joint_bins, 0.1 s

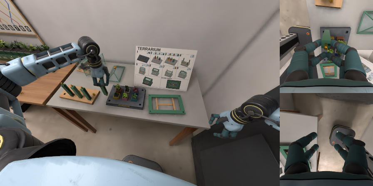R joints 96 78 -114 121 -99 73 30, 384 -317 121, 1 0 -100, -97 -24 -1, 46, tips 19 -31 131, 19 31 131, -19 30 131, -19 -30 131. L joints 80 69 -81 106 -94 91 43, 457 323 199, 1 1 -100, 99 10 1, 13, tips 19 14 130, 19 -15 130, -19 -5 127, -19 5 127. Torso joints 765. Base. Head 15 53. Camera 125 19 637, 58 15 -80, 26 -97 0

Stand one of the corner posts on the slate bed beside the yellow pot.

128 128 128 128 128 128 128 103 128 128 128 128 128 128 128 128 128 128 128 128 125 128 127 129 125 124 130 0 128 128 128 128 128 128 128 128 128 128 128 128 128 128 128 128 128 128
